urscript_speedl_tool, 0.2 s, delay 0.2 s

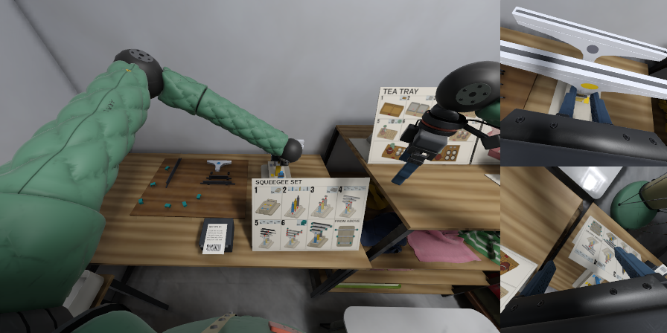R 417 317 334, -1 100 0, -66 0 -75, 110. L 145 525 621, 1 74 67, 100 0 -2, 25. Base. Camera 700, 0 68 73, 100 0 0

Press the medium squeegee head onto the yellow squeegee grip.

speedl(in_tool([0.000, 0.000, 0.000, 0.00, 0.00, 0.00]), a=5) # right
rq_move(0) # right
speedl(in_tool([-0.013, -0.004, 0.015, 0.00, 0.00, 0.00]), a=5) # left
rq_move(252) # left
set_base([0.000, 0.000, 0.00])
